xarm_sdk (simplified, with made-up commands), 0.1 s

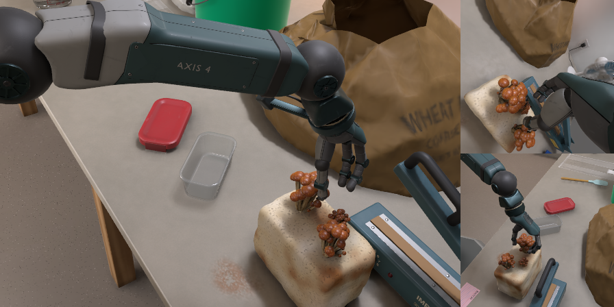R 719 -329 224, -24 -24 -94, 97 0 -25, 46, tips 15 17 124, 21 77 125, 4 77 125. Camera 212 -624 814, 50 53 -69, 75 -66 3
arm.set_servo_cartesian([718.9, -329.2, 224.0, -165.2, 13.2, 93.2])
arm.set_gripper_position(403)
arm.move_thumb(14.9, 16.6, 124.1)
arm.move_index(21.1, 77.2, 124.9)
arm.move_middle(4.2, 77.0, 125.1)

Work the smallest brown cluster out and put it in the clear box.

arm.set_servo_cartesian([720.2, -330.9, 217.9, -165.2, 13.3, 93.1])
arm.set_gripper_position(406)
arm.move_thumb(15.0, 16.3, 124.1)
arm.move_index(21.0, 76.6, 124.9)
arm.move_middle(4.2, 76.8, 125.5)
